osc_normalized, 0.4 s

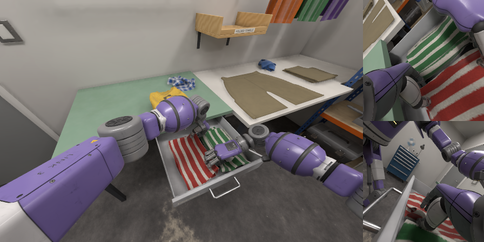R 426 -139 739, -10 40 -91, -22 89 41, 27, tips 15 26 124, 21 68 125, 4 68 125, -13 69 121. L 587 -74 739, -2 43 -90, -40 82 40, 28, tips 15 -25 125, 21 -68 125, 4 -68 125, -13 -68 122. Base. Head 0 45. Camera 186 0 1250, 71 0 -71, 0 -100 0

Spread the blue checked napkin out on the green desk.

[0.008, -0.023, 0.027, -0.027, -0.014, 0.000, 0.43, 0.000, 0.000, 0.000, 0.000, 0.000, 0.000, 0.000, 0.000, 0.000, 0.000, 0.000, 0.000, 0.007, -0.027, 0.026, -0.014, -0.014, 0.000, 0.42, 0.000, 0.000, 0.000, 0.000, 0.000, 0.000, 0.000, 0.000, 0.000, 0.000, 0.000, 0.000, 0.000, 0.000, 0.000, 0.000, 0.000]
